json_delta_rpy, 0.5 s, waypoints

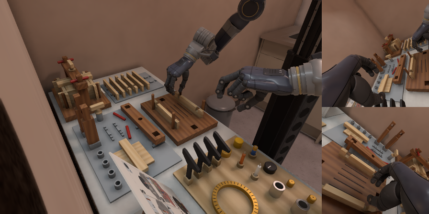R 469 -113 101, 10 1 -100, 98 18 10, 26, tips 15 26 125, 23 68 125, 6 67 125, -10 41 60, -22 40 55. L 463 207 255, 33 -34 -88, -61 63 -47, 46, tips 15 -16 124, 24 -78 125, 6 -78 125, -10 -40 66, -22 -39 60. Base. Camera 788 543 549, -29 -75 -59, -93 36 0

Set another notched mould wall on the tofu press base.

{"right": {"position": {"x": 145.1, "y": -139.4, "z": -9.8}, "rotation": {"roll": -1.2, "pitch": 5.6, "yaw": 1.1}, "grip": 0.29, "thumb": {"thumb_x": 0.2, "thumb_y": 0.6, "thumb_z": 0.0}, "index": {"index_x": -0.2, "index_y": -0.3, "index_z": -0.1}, "middle": {"middle_x": 0.0, "middle_y": 0.8, "middle_z": 0.0}, "ring": {"ring_x": 0.0, "ring_y": -1.3, "ring_z": 5.2}, "little": {"little_x": 0.2, "little_y": -0.7, "little_z": 3.9}}, "left": {"position": {"x": 0.2, "y": -0.5, "z": 0.0}, "grip": 0.49, "thumb": {"thumb_x": 0.1, "thumb_y": 0.2, "thumb_z": 0.0}, "index": {"index_x": -0.1, "index_y": 0.2, "index_z": 0.3}, "middle": {"middle_x": -0.1, "middle_y": 0.3, "middle_z": 0.0}, "ring": {"ring_x": 0.0, "ring_y": -0.1, "ring_z": -0.8}, "little": {"little_x": 0.2, "little_y": -0.5, "little_z": -0.4}}, "base": {"forward": -0.1, "left": 0.0, "turn_left": 0.0}}
